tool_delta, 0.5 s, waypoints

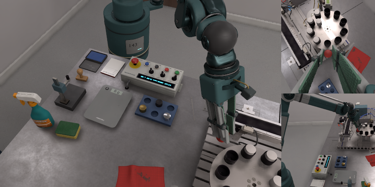R 266 645 363, 23 91 -35, -84 0 -54, 32. Camera 936, 0 78 62, 100 0 0

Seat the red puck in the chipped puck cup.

R544496544500503499468
